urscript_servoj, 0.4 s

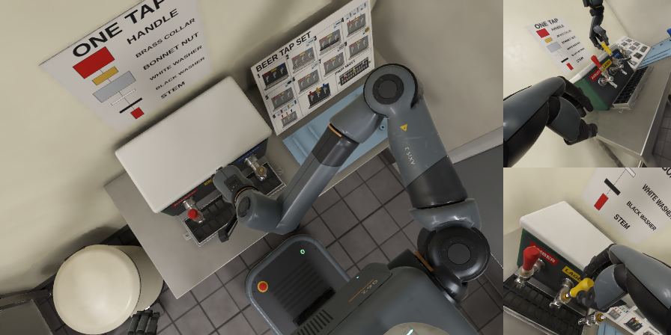R joints 88 46 -107 129 36 -77 122, 466 -3 1080, 0 0 -100, 100 -8 0, 18, tips 17 28 123, 25 62 125, 6 62 124, -14 43 57. L joints -40 41 9 93 -48 58 69, 330 371 977, 37 -39 -84, -61 59 -53, 22, tips 17 -27 123, 25 -66 124, 6 -66 125, -14 -66 121. Torso joints 843. Base. Camera 316 44 2107, 15 -13 -98, -65 -76 0
servoj([1.5276, 0.7982, -1.8718, 2.2500, 0.6341, -1.3394, 2.1302]) # right
rq_move(208) # right
set_thumb([0.017, 0.028, 0.123]) # right
set_index([0.025, 0.062, 0.125]) # right
set_middle([0.006, 0.062, 0.124]) # right
set_ring([-0.014, 0.043, 0.057]) # right
servoj([-0.6948, 0.7171, 0.1571, 1.6162, -0.8450, 1.0120, 1.1957]) # left
rq_move(197) # left
set_thumb([0.017, -0.027, 0.123]) # left
set_index([0.025, -0.066, 0.124]) # left
set_middle([0.006, -0.066, 0.125]) # left
set_ring([-0.014, -0.066, 0.121]) # left
set_torso([0.843])
set_base([0.000, 0.000, 0.0000])

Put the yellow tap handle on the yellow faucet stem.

servoj([1.5204, 0.7940, -1.8760, 2.2419, 0.6228, -1.3350, 2.1331]) # right
rq_move(247) # right
set_thumb([0.017, 0.038, 0.121]) # right
set_index([0.025, 0.057, 0.123]) # right
set_middle([0.006, 0.058, 0.123]) # right
set_ring([-0.013, 0.042, 0.057]) # right
servoj([-0.6935, 0.7167, 0.1562, 1.6150, -0.8452, 1.0121, 1.1957]) # left
rq_move(196) # left
set_base([0.000, 0.000, 0.0002])
